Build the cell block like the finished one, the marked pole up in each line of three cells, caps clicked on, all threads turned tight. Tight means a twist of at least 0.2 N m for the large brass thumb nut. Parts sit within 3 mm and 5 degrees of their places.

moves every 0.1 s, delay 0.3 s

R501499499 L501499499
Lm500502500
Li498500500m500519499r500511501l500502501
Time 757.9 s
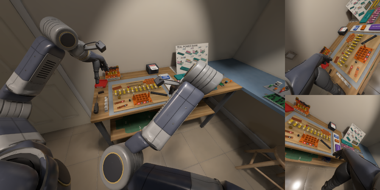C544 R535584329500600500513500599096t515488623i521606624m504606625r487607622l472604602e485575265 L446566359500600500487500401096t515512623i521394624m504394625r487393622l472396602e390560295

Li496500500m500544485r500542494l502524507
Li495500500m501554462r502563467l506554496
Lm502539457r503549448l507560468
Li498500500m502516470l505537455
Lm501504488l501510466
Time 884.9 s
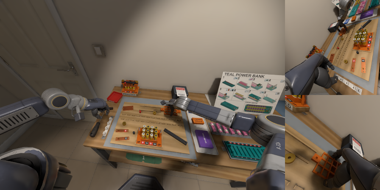C544 R553647363500600500513500599072t515503625i524590625m506590625r491540563l479539556e606574284 L444611327500600500429500430010t515471624i515435625m506457574r490460566l478460559e373548251

R494475491
R485476482r500501497l500501498e500486502
R475479472500500499500
R468482464
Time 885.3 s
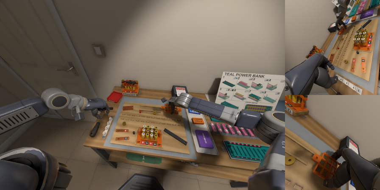C544 R552638361500600500513500599072t515503625i524590625m506590625r490540560l479540554e607569284 L444611327500600500429500430010t515471624i515435625m506457574r490460566l478460559e373548251

R466484463499500499500r500501498l500501498e491494510
R469485465e488494512
R475488472e489494511
R481491478500500499500r499501499
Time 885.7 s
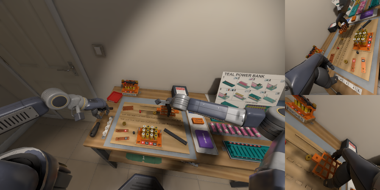C543 R539630347501600500513500599072t515503625i524590625m506590625r490541557l479541552e605564287 L444611327500600500429500430010t515471624i515435625m506457574r490460566l478460559e374548252

R482492479
R480490476
R474487469e481496515
R469485464500500499500e472496520
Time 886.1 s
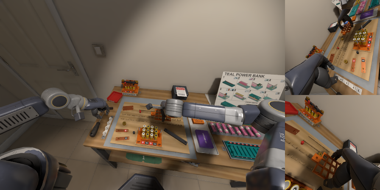C544 R529625336503600500513500599072t515503625i524590625m506590625r490542556l478542551e600562291 L444611327500600500429500430010t515471624i515435625m506457574r490460566l478460559e374548252

R468486465e465495522
R471488468499500499500
R479495476
R487503484 L501499499
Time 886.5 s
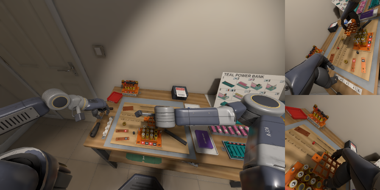C543 R516620322503600500513499599072t515503625i524590625m506590625r490542556l478542551e589561300 L444612327500600500429500430010t515471624i515435625m506457574r490460566l478460559e374549252

R495509491
R500511496
R500507499
hold
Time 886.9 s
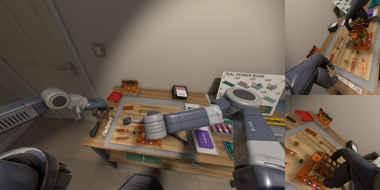C543 R509620315504600500513500599072t515503625i524590625m506590625r490542556l478542551e580562304 L444611327500600500429500430010t515471624i515435625m506457574r490460566l478460559e374548252

hold
hold
R502501499500500499500
R502503499
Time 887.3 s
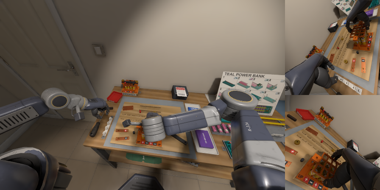C544 R509622315504600499513500599072t515503625i524590625m506590625r490542556l478542551e580563304 L444611327500600500429500430010t515471624i515435625m506457574r490460566l478460559e374548252

R501504500501499499500
R501504500501499499500
R501503499
R501503499
R501503499
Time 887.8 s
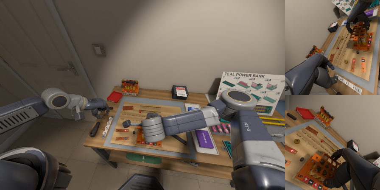C544 R509623315506600500512499599072t515503625i524590625m506590625r490542556l478542551e579564304 L444611327500600500429500430010t515471624i515435625m506457574r490460566l478460559e374548252

R501503499
R501503499500500501500
R501502499500500502500
R502501499501500503500
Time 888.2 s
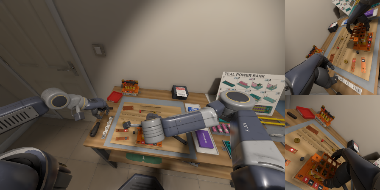C543 R509625315506600500512499599072t515503625i524590625m506590625r490542556l478542551e579565304 L444611327500600500429500430010t515471624i515435625m506457574r490460566l478460559e374548252

R502501499501500503500e506500497
R501501499500500502500e504497499
R501500499e502499499
hold
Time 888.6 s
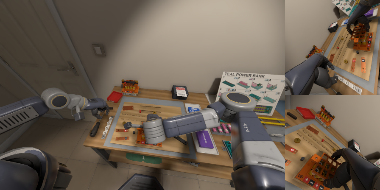C543 R510626315503600501512499599071t515503625i524590625m506590625r490542556l478542551e581566303 L444611327500600500429500430010t515471624i515435625m506457574r490460566l478460559e374548252

hold
hold
hold
R501502499
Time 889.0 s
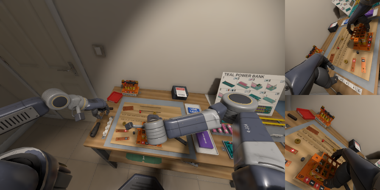C543 R510627315502600500512499599071t515503625i524590625m506590625r490542556l478542551e582566303 L444612327500600500429500430010t515471624i515435625m506457574r490460566l478460559e374549252

R501506499
R501509499
R501510498500500501500
R500509498
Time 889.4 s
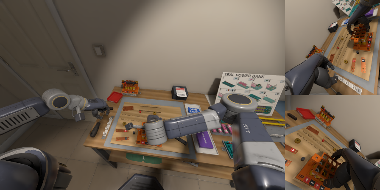C543 R510628315502600500512499599071t515503625i524590625m506590625r490542556l478542551e582567303 L444612327500600500429500430010t515471624i515435625m506457574r490460566l478460559e374549252

R500506499
R501503499
hold
hold
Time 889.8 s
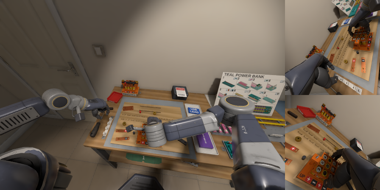C544 R510632315501600500512500599071t515503625i524590625m506590625r490542556l478542551e582570302 L444612327500600500429500430010t515471624i515435625m506457574r490460566l478460559e374549252

hold
Lt500502501i499498501
Lt500510502i499489502
Lt500524502i499475501
Lt501532500i500470499
Lt501530496i501473496
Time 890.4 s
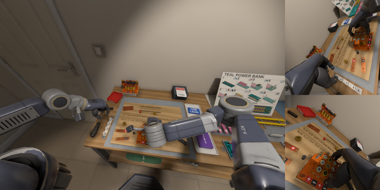C544 R510633315501600500512500599071t515503625i524590625m506590625r490542556l478542551e582570302 L444612327500600500429500430016t514474625i515430627m506457574r490460566l478460559e374549252

Lt501519496
Lt500508498
hold
Li500499500
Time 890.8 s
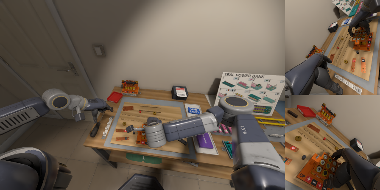C544 R510633315501600500512500599071t515503625i524590625m506590625r490542556l478542551e582570302 L444612327500600500429500430068t516510624i515397624m506457574r490460566l478460559e374549252

hold
hold
hold
hold
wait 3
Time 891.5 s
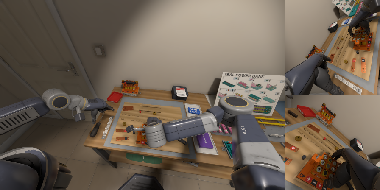C544 R510633315501600500512500599071t515503625i524590625m506590625r490542556l478542551e582570302 L444612327500600500429500430072t515512623i515394624m506457574r490460566l478460559e374549252

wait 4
Rt500512500i499494500m500494499 L502500498500503500500t500490502i500511502
Rt500503500i500499500m500499500 L503502498500507500500t500484501i500518499
Rt500499500i500501500m500501500 L504505498500513500500t500486499i500515496
Rt500498500i500503500m500502500 L505508498500519500500t500490494i500512487
Rt500497500i500504500m500503500 L507511498500525500500t500490488i501511484
R501499499t500495500i500506500m500506500r500500501l500500501 L509512497500529500500t500490484i501511488e503523524
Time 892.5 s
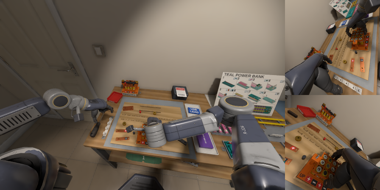C543 R510633315501600500512500599074t515502624i524591625m506591625r490542556l478542551e582570302 L445613326500600500421500438048t515497624i515412623m506457574r490460566l478460559e373553253

R501495499t500497500r500500503l500499504e501494501 L509513497500531501500t501489488i501510495e504519527
R501489499t500498500r500499503l500499503 L508513497501531501500t501488493i500506499e508518530
R501480499r500498506l501498505 L509513497501531500500i501505500e509515530
R503474499499499500500r500499504l500500503 L509513497500531500500t500501500r500500499e510512531
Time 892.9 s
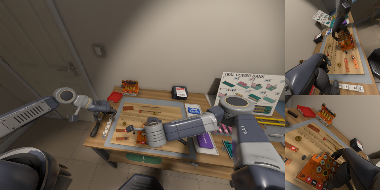C544 R510631315501600500512500599085t515497624i524597625m506596625r490542557l478541552e582568302 L448618326500600500403500477028t516484608i516426607m506457574r490460566l478460559e374563262

R511475502499497500500r500500504l500500503 L508513497500531500500t500500499i501505499m500500498r500500498l501500499e513511533
R522480506500494500500r500500502 L509513497500531500500t500499500i500501500m500500501r500501500l501501500e514508532
R534487510500491500500r500500502 L510513497500531500500m500500501r500500501e517505534
R543493511500489500500r500500502l501500501 L509513497500531501500t500499500i500501500r500500501
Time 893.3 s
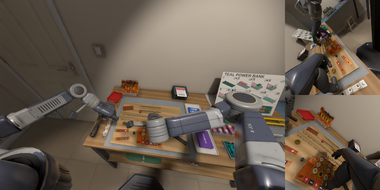C544 R512621315501600499510500599086t515496624i524597625m506597625r490541563l478540557e586562301 L452625325500600500403500524020t517479606i517432607m506457573r490460565l478460559e379569275

R548494510500487501500 L509513497501531501500t500496499i500505499m500500498r500499498l500499498
R547493507500487501500e551491440 L509513497501531500500t501499500i500499500m500499500r500499500l500499500e522504530
R541494503501489500500l500499501e538490445 L508513497500531500500m500500501r500500501l500500501e524502530
R533496500501491500500e526493453 L507513497500531500500e525502528
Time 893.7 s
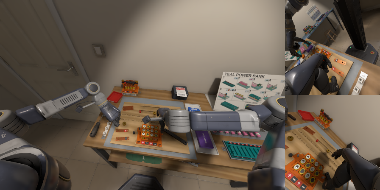C544 R529617320501600499494501600086t515496624i524597625m506597625r490541565l478540558e608558283 L455631324500600500426500567015t517475606i517434607m506457574r490460566l479461559e386571289

R526497498500492500500 L507514498500531500500e525501526
R524496496500493500500 L508513498500530500500
R530496493500492500500 L507511498500526500500
R537495489500489500500 L506509497501521500500
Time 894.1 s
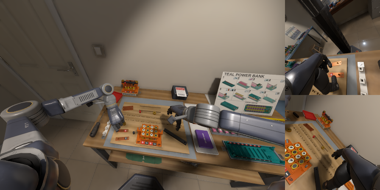C544 R544615321501600500479500598086t515496624i524597625m506597625r490541566l478539559e621554262 L458637323500600500466500594016t518475606i517431607m506457575r490460566l479461560e396572301

R542494485500487500500 L503506497501515500500
R543493481500487500500 L501503498500509500500
R538494482500488500500 L501501499500504501500
R530496485500490500500e497508464 L500500500
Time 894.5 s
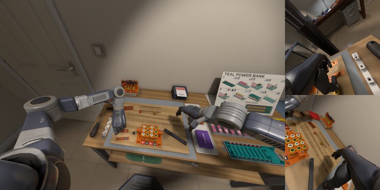C544 R560613317500600500463500593086t515496624i524597625m506597625r490541566l478539559e626552238 L461641322500600500498500600016t518475606i517431607m506457575r490460566l479461560e404574307

R520497489500493500500e497505477
R511498493500496500500
R504499496
hold
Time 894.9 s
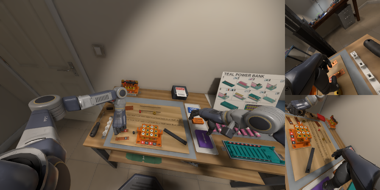C543 R574611311500600501450499587086t515496624i524597625m506597625r490541566l478539559e625554220 L461642323499600500502500600016t518475606i517431607m506457575r490460566l479461560e405574309

hold
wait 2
L500504499e501499501
L500509499500499499500e501502500
L499514499e501507499
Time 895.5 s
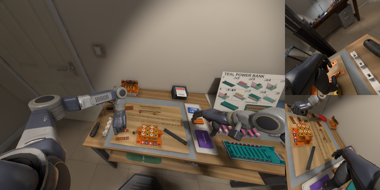C543 R575611310500600501449499586086t515496624i524597625m506597625r490541566l478539559e625555219 L461642323500600500502500600016t518475606i517431607m506457575r490460566l479461560e405574308

L499518499501499500500e502509499
L500517500e503508500
L499512500
L500508499
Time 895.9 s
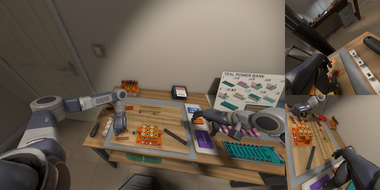C543 R575611310500600500449499586086t515496624i524597625m506597625r490541566l478539559e625555219 L461648323500600500500500600016t518475606i517431607m506457575r490460566l479461560e406576308

L500505499
L499503499
Lt499500500i499500501
hold
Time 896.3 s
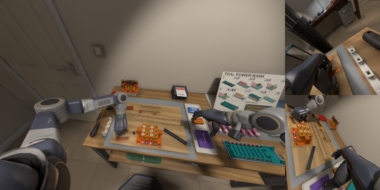C543 R575611310500600501449499586086t515496624i524597625m506597625r490541566l478539559e625555219 L461652323500600501500499600016t518475606i518432607m506457575r490460566l479461560e407578308

Li499500502
Lt500496501i500503502
L499502499500500499500i500504501
L499502500t500496500i500504501
Lt500496500i500505501
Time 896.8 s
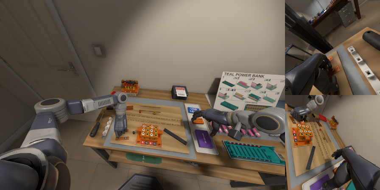C543 R575611310500600501449499586086t515496624i524597625m506597625r490541566l478539559e625555219 L461652323500600500500500600015t517475606i517432607m506457575r490460566l479461560e407578308

hold
Li500505501
Lt501498500i501505500
Lt501498500
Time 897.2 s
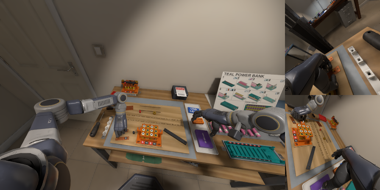C543 R575611310500600501449499586086t515496624i524597625m506597625r490541566l478539559e625555219 L461652323501600500500500600010t517471607i517435608m506457575r490460566l479461560e406578308

Lt500497500i500505500
L499502501t500497500
L499501501t500501499i500501500
Lt501498498i501504498m500500499r500500498l500500499
L499500501t501494496i501507496m500500497r500500497l501500497
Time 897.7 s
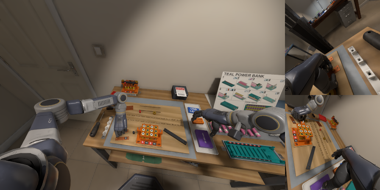C543 R575611310500600501449499586086t515496624i524597625m506597625r490541566l478539559e625555219 L461652323501600500500500600006t517468607i518437608m506457574r490460566l479461560e406578308

L499496500t501491496i502509496r500500497
L499491499m500500497r500500497l501499497
L500482499500499500500m500500497r500500497
L502474498500497500500t500490496i501509496m500500497r500500497l500500498e497488501
L510471496500489500500m500500497r500500497l500500498e494486499
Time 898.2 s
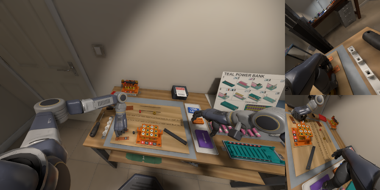C544 R575611310500600500449499586086t515496624i524597625m506597625r490541566l478539559e625555219 L461651323501600500500500600007t518469606i518438607m506457572r490460563l479461557e406577308

L518471494500480500500m500500497r500500497l500500498
L523473493500474499500
L526476492500471498500t501490495m500500497r500499498l500499498
L526480492500471498500e491498493
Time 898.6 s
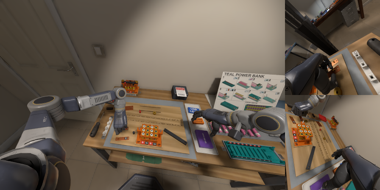C543 R575611310500600500449499586086t515496624i524597625m506597625r490541566l478539559e625555219 L465640322501600501488499599006t517469607i518438608m506457568r490460560l479460554e403573307

L524484493501474499500e492497494
L519488494501478499500m500499498r499499499l500499499e494498495
L516492495500482499500e494500495
L517493495500481499500e494500495
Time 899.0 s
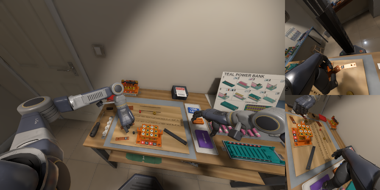C543 R575611310500600500449499586086t515496624i524597625m506597625r490541566l478539559e625555219 L476630319502600502448500585006t517469607i518438608m506457565r491459558l479459552e399572304

L520494494501478499500m500499499r500499499e495497496
L523495493501474499500e495497496
L525497492501471499500e497494498
L525499492502472499500e501490502
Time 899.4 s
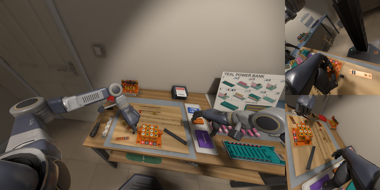C543 R575611310500600500449499586086t515496624i524597625m506597625r490541566l478539559e625555219 L485626317502600503424500565007t517469607i518438608m506456563r490459557l478458551e397571302

L522501493501476499500e504489505
L517505494501482499500
L510510496501488499500
L504512497500494499500
